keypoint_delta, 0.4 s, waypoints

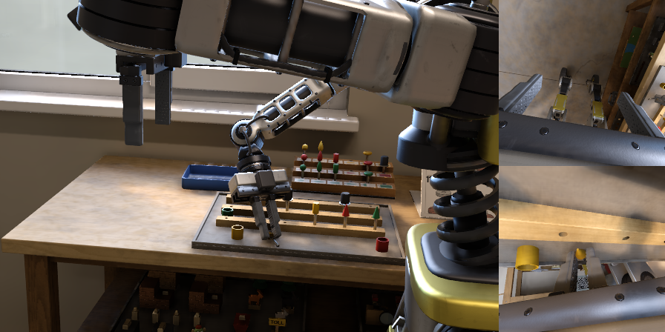R 59 477 1174, 25 76 -60, 92 0 39, 14. L -121 188 813, 0 100 0, 16 0 99, 110. Base. Camera 502, 1 28 96, 100 -4 0

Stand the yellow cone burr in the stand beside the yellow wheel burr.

R500492500506500503494500499 B500500500
